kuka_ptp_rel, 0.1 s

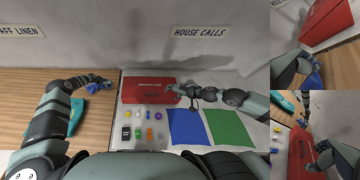R joints 154 78 16 131 23 -2 -90, 428 -219 1032, 18 19 -97, 66 70 26, 52, tips 12 7 104, 18 72 105, 3 72 105, -11 73 102. L joints 90 22 19 48 -22 -33 -69, 623 227 843, 1 0 -100, -53 85 -1, 0, tips 13 -38 101, 16 -50 105, 3 -48 104, -11 -44 102. Torso joints 795. Base. Head 0 55. Camera 127 -1 1517, 57 0 -82, 0 -100 0

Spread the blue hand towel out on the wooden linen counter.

R: GRIP(52.5)
L: PTP_REL {A1 1.44, A2 0.39, A3 -0.60, A4 1.53, A5 0.00, A6 0.16, A7 -0.01}
L: SET_index({index_x 0.5, index_y 1.0, index_z 0.1})
